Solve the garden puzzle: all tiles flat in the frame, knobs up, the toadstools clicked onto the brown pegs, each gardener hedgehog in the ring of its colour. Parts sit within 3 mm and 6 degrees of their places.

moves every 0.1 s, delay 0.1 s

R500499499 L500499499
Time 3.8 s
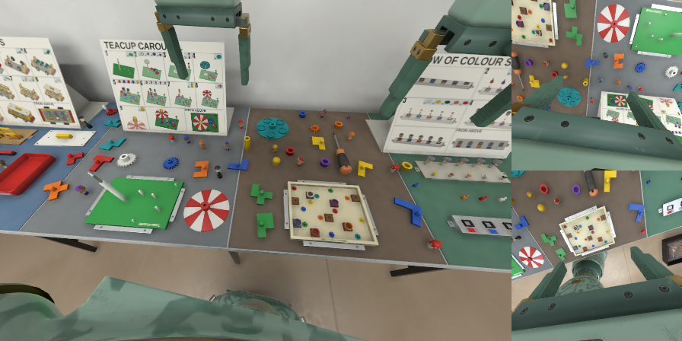C554 R561540301500600500598500482110e615504256 L480540331501600500402501518110e415500302

R500497499 L500497499
R500491498e499490496 L500491498e501486494
R499483498501500500500e497480493 L499483498501500500500e501475490
R499477497e496474492 L499476497e502471489
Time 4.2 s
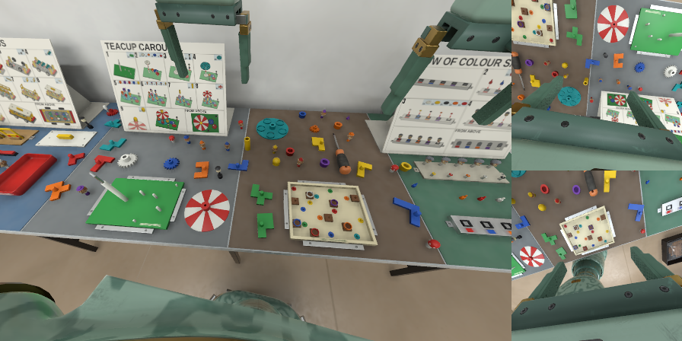C554 R561539301500600500598500482110e615504256 L480540332501600500402501518110e415500301

R499473498e495472492 L499473498e504471489
R500474500e494473493 L500474500e504473490
R500478500e496477494 L500478500e503477493
R500479500e496477495 L500479499e503478494
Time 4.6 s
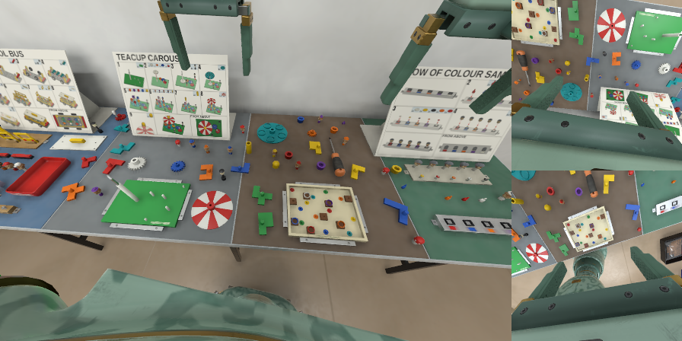C554 R562538306500600500598500482110e613500257 L481538336501600501402500518110e418495301

R500479499e496477495 L500479499e503478494
R500481499e497479496 L500481499e503479495
R500480500e496478496 L500480500e503479495
R500479501e496477496 L500480501e503479495
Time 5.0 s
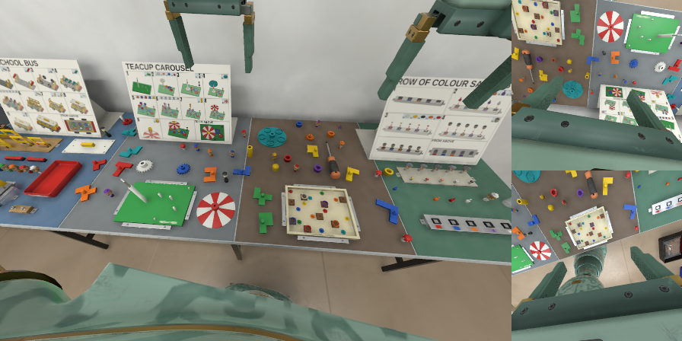C554 R563538309500600500598500482110e613501259 L482538340501600501402500518110e419496303

R500479500e496476496 L500480501e503479496
R500484500e497478496 L500483500500500500500e502481497
R500490501e498484498 L500490500e501486498
R500497501499500500500 L500497501
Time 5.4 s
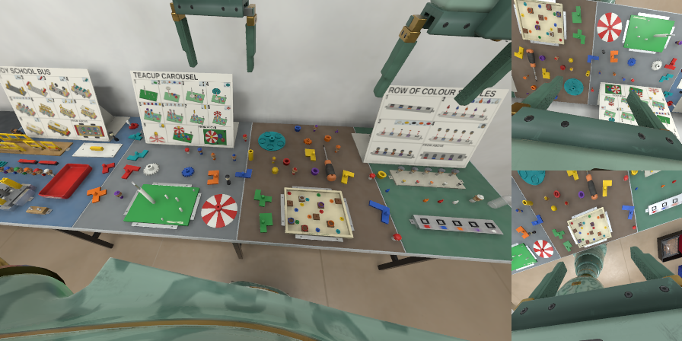C553 R563540313500600500598500482110e612500261 L482540343501600501402500518110e422497305

hold
hold
L500498499500500500500
hold
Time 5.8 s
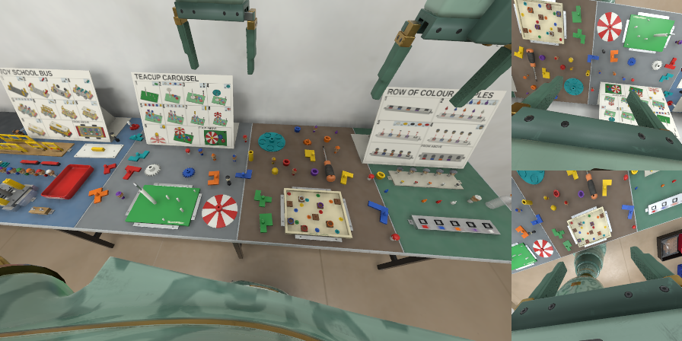C554 R563541314500600499598500482110e611500261 L482541344501600501402500518110e422496305

R500498499 B500501498
B500504488
B501510473
B501515458
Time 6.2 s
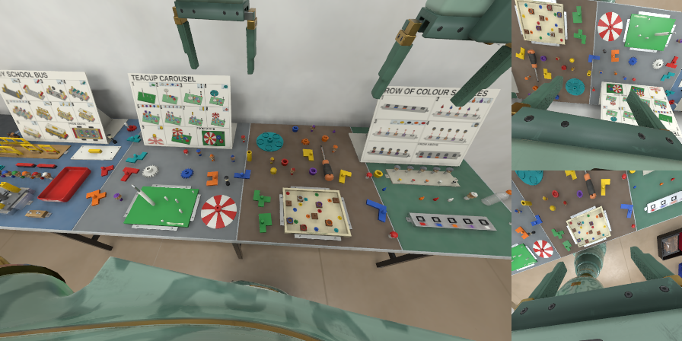C554 R563541314500600500598500482110e611499262 L482541344501600501402500518110e421496304

B502520445
B503523437
B503524433
B502524434
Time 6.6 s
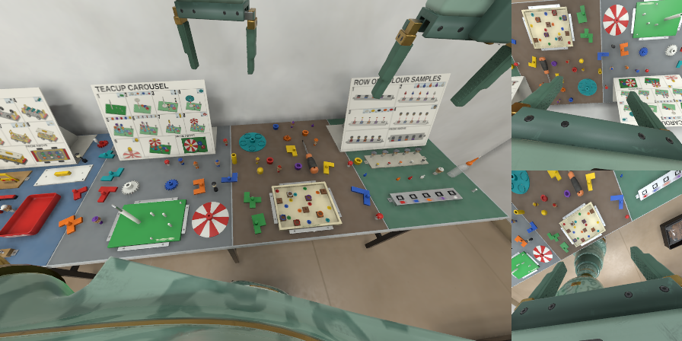C554 R563540314500600500598500482110e612500264 L482541344501600501402500518110e421496303

B502522440
B502517452
B501512466
B500506482
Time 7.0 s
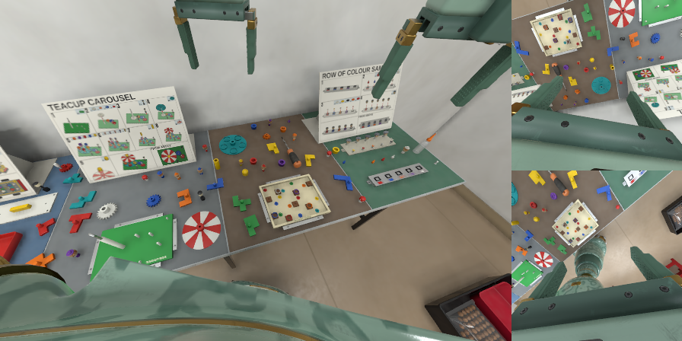C554 R563540314500600500598500482110e612500263 L482541344501600501402500518110e422496304

L500499499
hold
hold
hold
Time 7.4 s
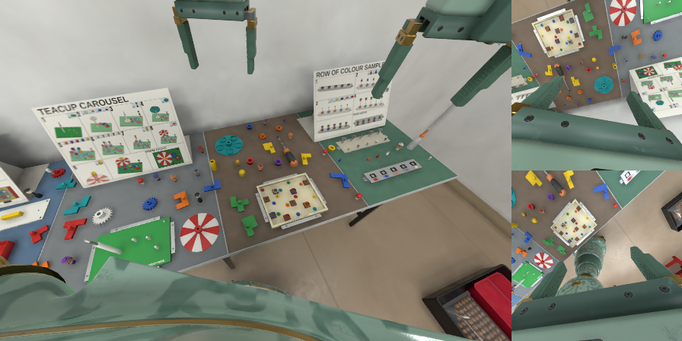C554 R563540314500600500598500482110e611500261 L482541344501600501402500518110e422496305

R503510503500506500460 L496512498500500500460
R506522507500513500460 L492525496499500501460
R509534511500520500460 L489539496499500501460
R512542515501525500460 L486549496500500500460
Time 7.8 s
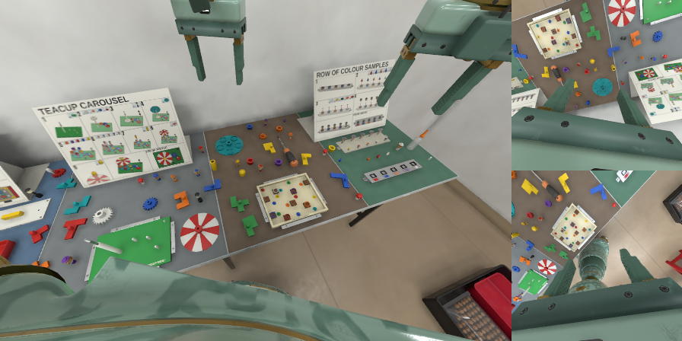C553 R565547316500600500595500469070e612502263 L480548343500600500402500518065e419499306

R514548517501528500460 L483555494500500500463
R515551517500531500488 L482558493500501500500
R516552517500531500500 L483559493
R516552518501531500500 L482559494
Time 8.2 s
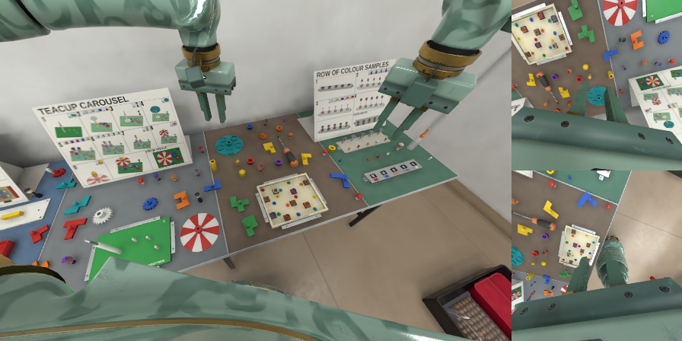C554 R572572324500600499569499427028e616517267 L472577341500600500402500519028e408515309

R515553518501532500500 L482559494
R515553518501532500500 L482560493
R515552518501531500500 L482559493
R515552518501531500500 L482558493
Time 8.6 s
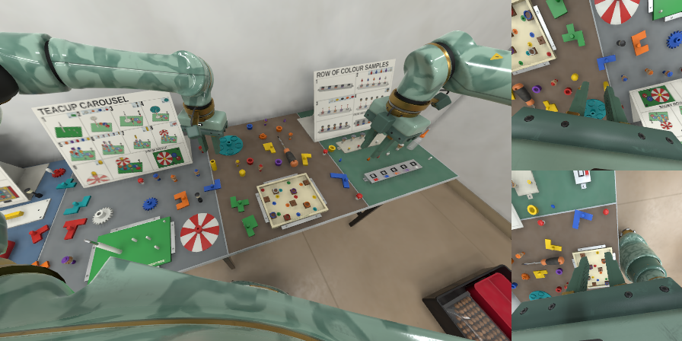C554 R578592331500600499533499405028e617528270 L465600338500600500402500519028e402526309

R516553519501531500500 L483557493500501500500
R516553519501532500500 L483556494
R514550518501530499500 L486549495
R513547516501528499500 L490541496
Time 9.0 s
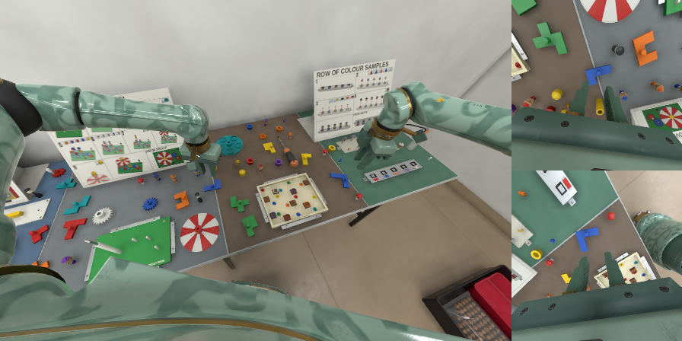C554 R585616339500600499486499401028e614542274 L458625336500600499402500520028e398540308

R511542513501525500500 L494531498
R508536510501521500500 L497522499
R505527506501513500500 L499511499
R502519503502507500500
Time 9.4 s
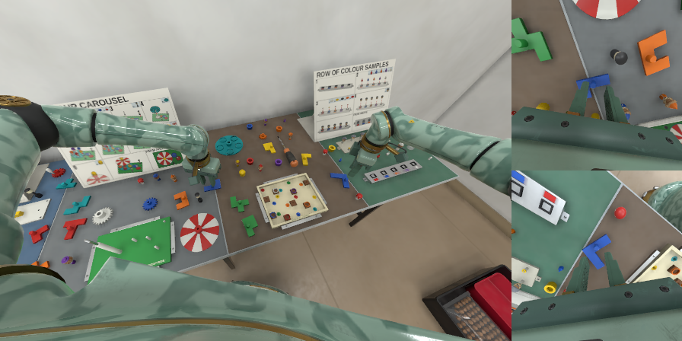C554 R589634344500600499453499412028e607553278 L456638335500600500402500520028e398548307

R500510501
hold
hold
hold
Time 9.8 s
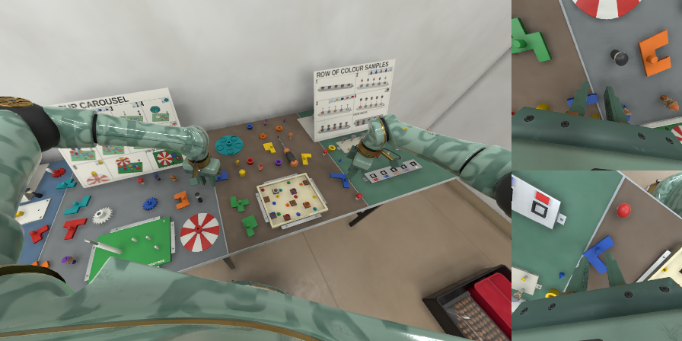C554 R589638344500600500449500414028e606557278 L456638335500600500402500520028e399549307

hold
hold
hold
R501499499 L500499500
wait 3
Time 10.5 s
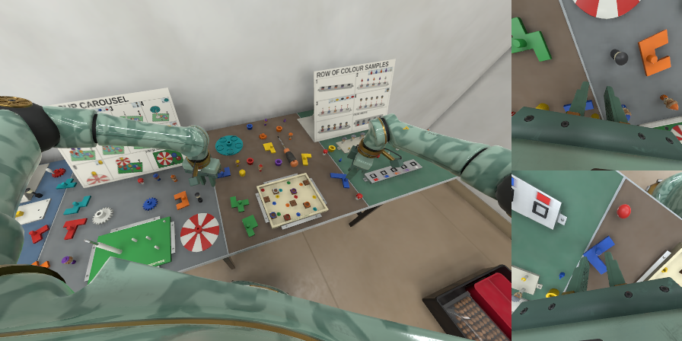C554 R589637344500600500449500414028e606557278 L456637335500600500402500520028e399548307

R499499500 L507496510500491500500
L513493521501482500500
L518495529501476500500
L519499532500474500500
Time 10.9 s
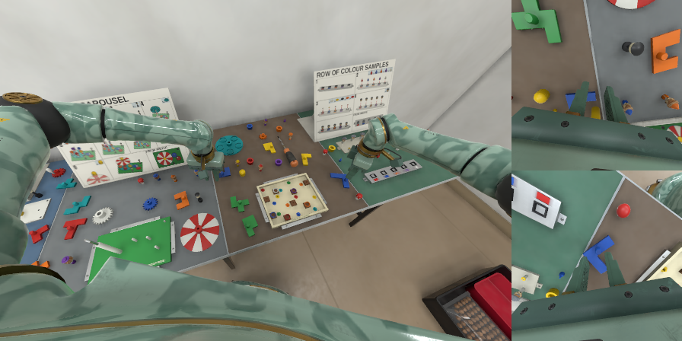C554 R589637344500600500449500414028e606557278 L460636342500600500400500502028e402548309

L517503527500477500500
L512505519501483500500
L506503510501491500500
hold
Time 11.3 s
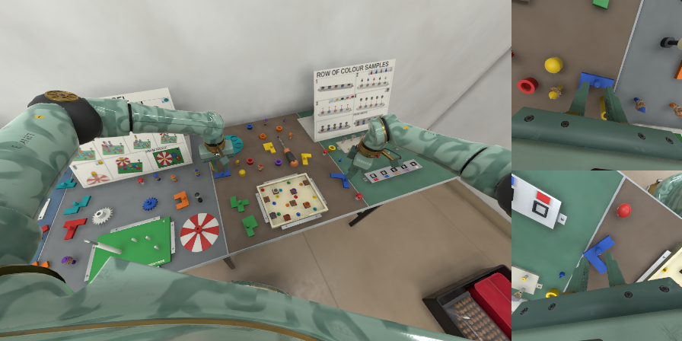C554 R589637344500600500449500414028e606557278 L466637352500600500404500472028e413550314

hold
hold
L499507498
L498514497
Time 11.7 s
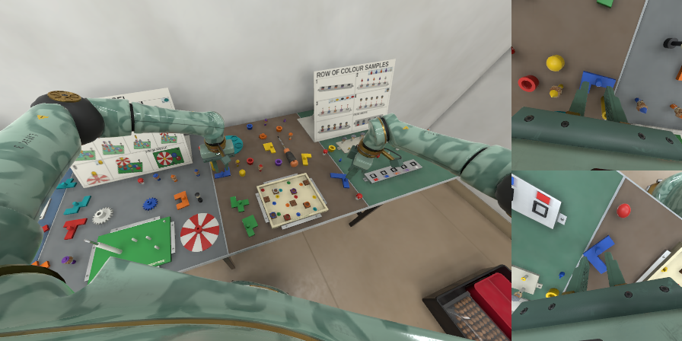C554 R589637344500600500449500414028e606557278 L466639352500600500404500471028e414551314

L498514497e502505500
L499510499501500500492
hold
L500501499
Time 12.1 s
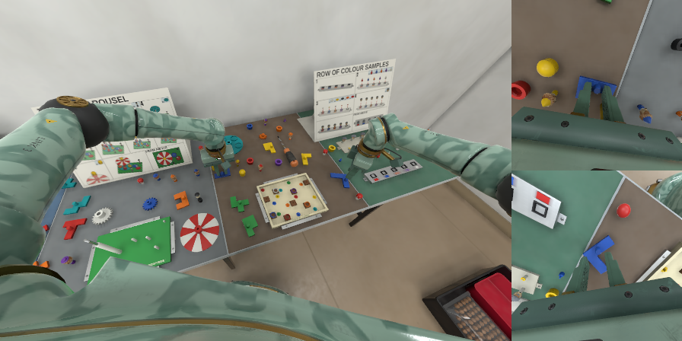C554 R589637344500600500449500414028e606557278 L466643351500600500404500471020e415552314

hold
L499500500500500500480
hold
hold
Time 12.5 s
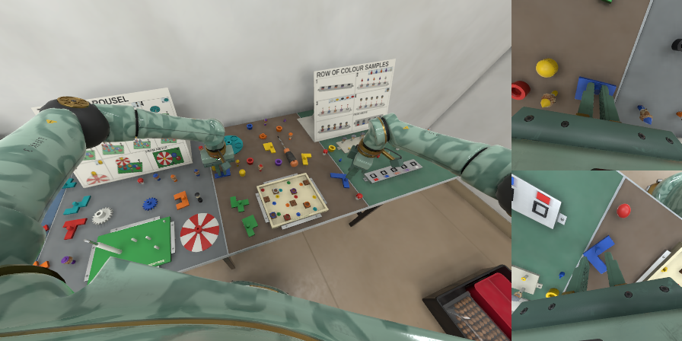C554 R589637344500600500449500414028e606557278 L466643352500600500404500471011e415552314

L500500499
L500498499
L500487499
L501474499500502500500
L507469496500515500500
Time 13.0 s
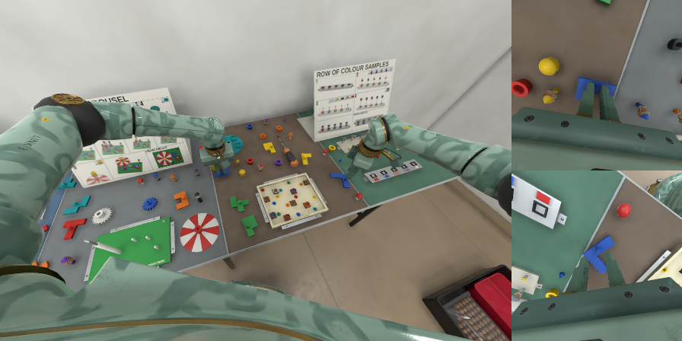C554 R589637344500600500449500414028e606557278 L466639351500600501404500471011e414551314

L512470492499529500500
L519478488499538500500
L524486484499543500500
L526493482499544500500
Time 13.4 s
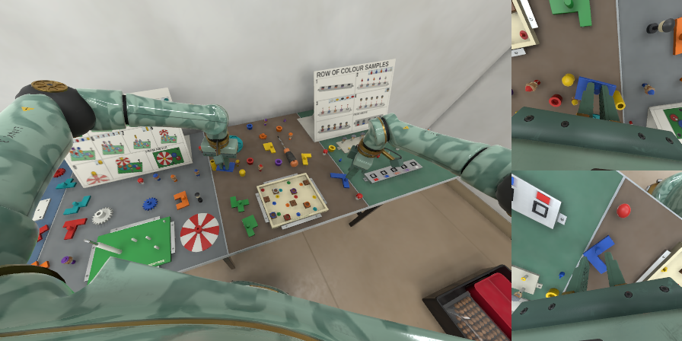C554 R589637344500600500449500414028e606557278 L472628347500600501401500517011e413546314

L527497482499544500500
L527499482500544500500e518503505
L527499482500545500500
L526499483499544500500
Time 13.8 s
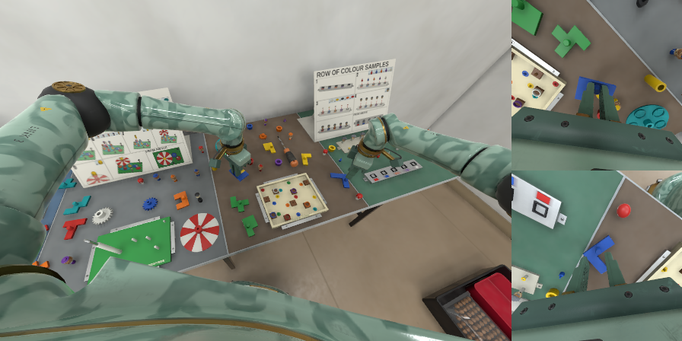C554 R589637344500600500449500414028e606557278 L485627339500600501441499580011e421547316

L527500482499544500500
L527500482500545500500
L527500482500545500500
L527500482499544500500
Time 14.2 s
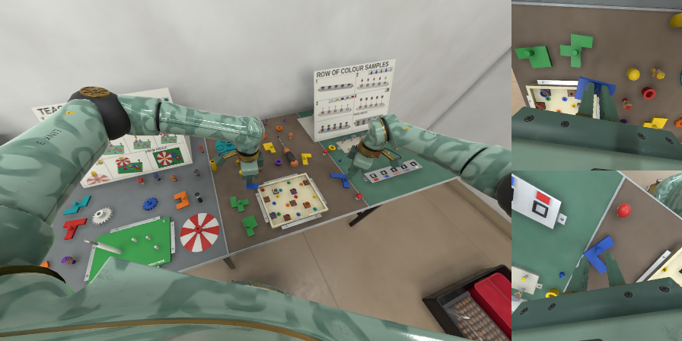C554 R589637344500600500449500414028e606557278 L497627331500600501505499600011e429551318

L527499482499544500500
L527500482500544499500
L526502482500544499500
L525506483500545500500
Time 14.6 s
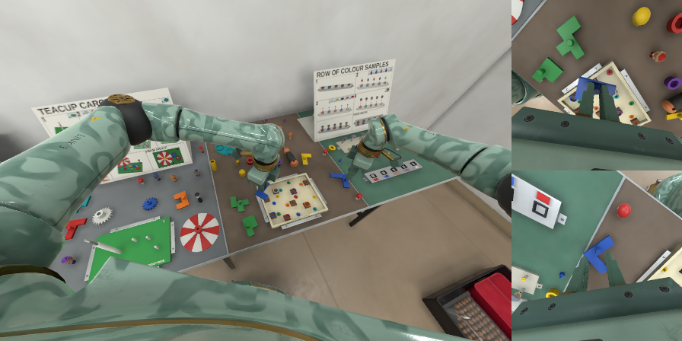C554 R589637344500600500449500414028e606557278 L507628324500600500559499580011e436554318

L524510485500542500500
L516514490500530500500
L506517495500517500500
L501512498500507499500
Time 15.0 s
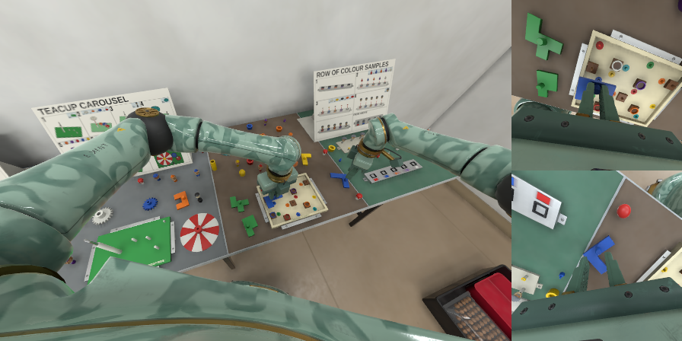C554 R589637344500600500449500414028e606557278 L516633319500600500592500539011e445559316

hold
L500499499500500500500
L500499499
hold
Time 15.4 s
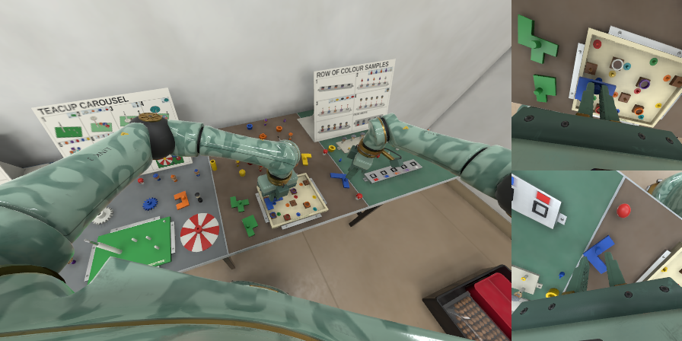C554 R589637344500600500449500414028e606557278 L516635319500600500593499536011e445562316

L502500500
L504500499500501500500
L503501499
L501504500
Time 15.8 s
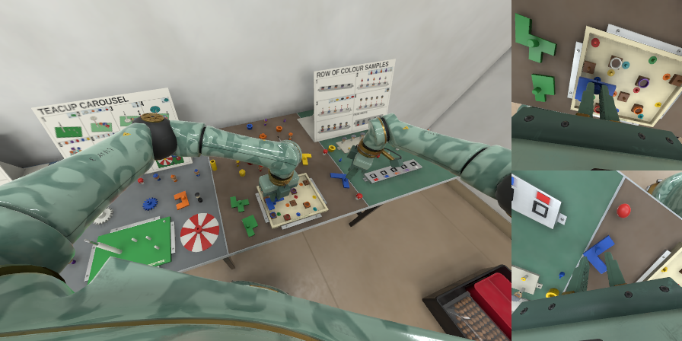C554 R589637344500600500449500414028e606557278 L517635318500600500594500535011e447562315

L500505500
L500505500
L500505500
L500505499
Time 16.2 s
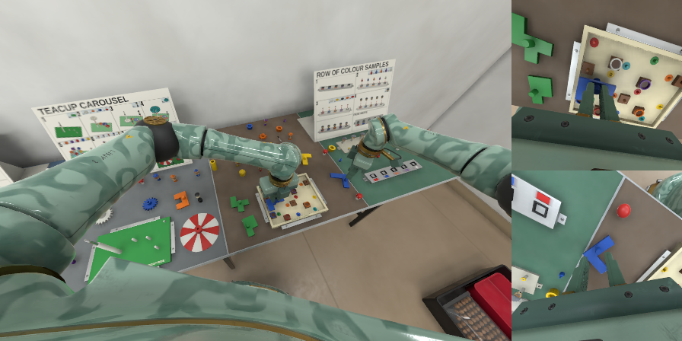C554 R589637344500600500449500414028e606557278 L517637319500600500594500535011e447563315

L500505499
L499505499
L499505500
L500505500
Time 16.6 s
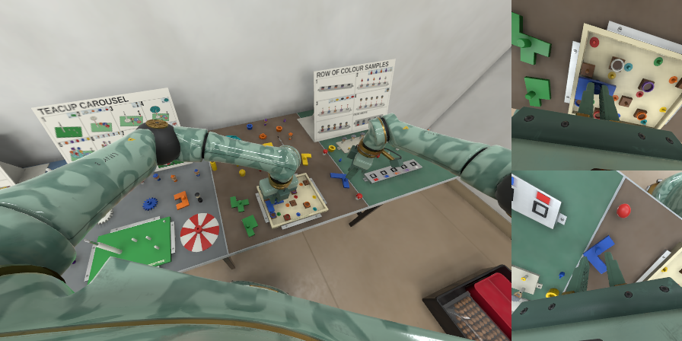C554 R589637344500600500449500414028e606557278 L517640319500600500594500535011e447565314

L501505499
L500504499
hold
hold
